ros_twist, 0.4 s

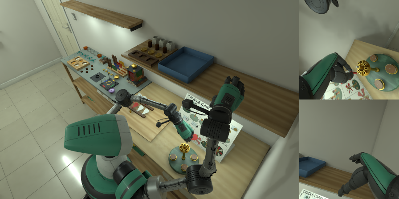R 464 -304 676, 63 44 -64, 73 -5 68, 96, tips 15 -12 123, 21 106 124, 4 106 125, -13 107 122, -28 104 102. L 456 -181 225, 30 -9 -95, 27 96 0, 0, tips 15 -40 124, 17 -55 126, 6 -44 66, -10 -42 59, -22 -41 53. Base. Camera -23 -514 1133, 43 58 -70, 75 -66 -9

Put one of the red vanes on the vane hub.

right_twist: {linear: {x: 0.000, y: 0.000, z: 0.000}, angular: {x: 0.00, y: 0.00, z: 0.00}}
right_gripper: {position: 0.096}
right_thumb: {thumb_x: 0.000, thumb_y: 0.000, thumb_z: 0.000}
right_index: {index_x: 0.000, index_y: 0.000, index_z: 0.000}
right_middle: {middle_x: 0.000, middle_y: 0.000, middle_z: 0.000}
right_ring: {ring_x: 0.000, ring_y: 0.000, ring_z: 0.000}
right_little: {little_x: 0.000, little_y: 0.000, little_z: 0.000}
left_twist: {linear: {x: -0.006, y: -0.025, z: -0.021}, angular: {x: 0.00, y: -0.01, z: -0.02}}
left_gripper: {position: 0.000}
left_thumb: {thumb_x: 0.000, thumb_y: 0.000, thumb_z: 0.000}
left_index: {index_x: 0.000, index_y: 0.000, index_z: 0.000}
left_middle: {middle_x: 0.000, middle_y: 0.000, middle_z: 0.000}
left_ring: {ring_x: 0.000, ring_y: 0.000, ring_z: 0.000}
left_little: {little_x: 0.000, little_y: 0.000, little_z: 0.000}
cmd_vel: {linear: {x: 0.000, y: 0.000}, angular: {z: 0.000}}
